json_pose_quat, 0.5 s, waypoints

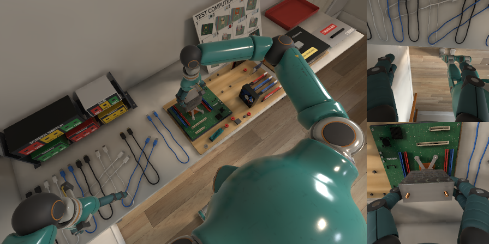R 509 -101 130, 0 1 -100, -1 100 1, 84, tips 0 -53 145, 12 48 147, -12 48 147. L 303 384 218, 0 0 -100, 0 -100 0, 126, tips 0 75 145, 12 -74 147, -12 -74 147. Base. Camera 153 154 795, 38 -21 -90, -58 -81 -5
{"right": {"position": [0.509, -0.101, 0.130], "rotation": [0.000, 0.003, -1.000, -0.004], "gripper": 0.084, "thumb": [0.000, -0.053, 0.145], "index": [0.012, 0.048, 0.147], "middle": [-0.012, 0.048, 0.147]}, "left": {"position": [0.303, 0.384, 0.218], "rotation": [0.000, 1.000, 0.000, 0.000], "gripper": 0.126, "thumb": [0.000, 0.075, 0.145], "index": [0.012, -0.074, 0.147], "middle": [-0.012, -0.074, 0.147]}, "base": [0.000, 0.000, 0.000]}

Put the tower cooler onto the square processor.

{"right": {"rotation": [0.001, 0.003, -1.000, -0.003], "gripper": 0.095, "thumb": [0.000, -0.059, 0.145], "index": [0.012, 0.054, 0.147], "middle": [-0.012, 0.054, 0.147]}}
